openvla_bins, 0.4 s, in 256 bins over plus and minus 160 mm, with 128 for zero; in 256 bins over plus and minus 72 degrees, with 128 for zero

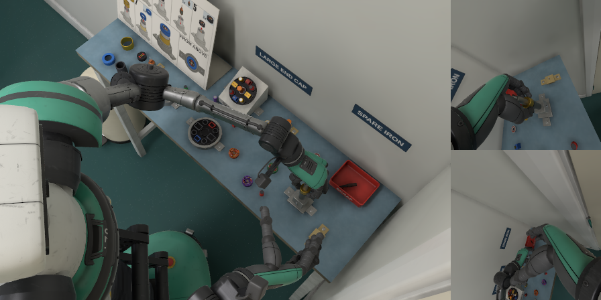R 120 139 799, 25 -77 58, 85 46 25, 96, tips 15 -12 123, 21 106 124, 4 106 125, -13 107 122, -28 104 102. L 202 98 1113, 4 40 92, -89 -40 21, 18, tips 15 -29 124, 24 -62 125, 6 -62 126, -10 -41 57, -21 -40 52. Base. Camera 1166, -3 -41 -91

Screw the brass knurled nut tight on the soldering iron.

128 128 128 128 128 128 255 128 128 128 128 128 128 128 128 128 128 128 128 128 128 128 128 127 129 132 161 202 9 128 128 128 128 128 128 128 128 128 127 127 128 128 128 128 128 128 128
